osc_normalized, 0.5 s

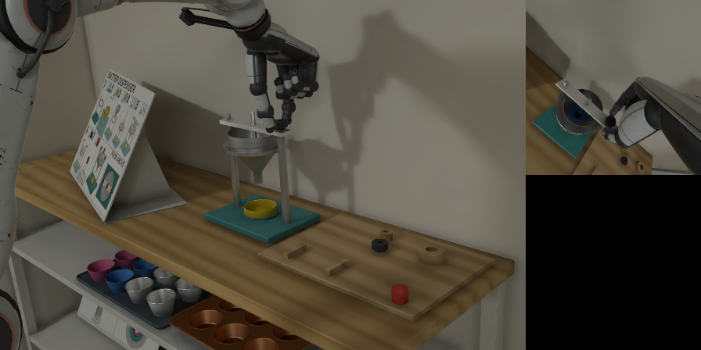R 630 438 233, 1 0 -100, 86 51 1, 17, tips 21 40 177, 22 93 179, 9 63 99, -14 59 89, -30 57 80. Camera 171 -675 539, 33 88 -33, 92 -38 -8

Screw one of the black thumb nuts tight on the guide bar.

[0.001, -0.001, 0.000, 0.000, 0.000, 0.000, 1.00, -0.106, 0.090, -0.005, 0.110, -0.088, -0.008, 0.000, 0.000, 0.000, 0.000, 0.000, 0.000, 0.000, 0.000, 0.000]
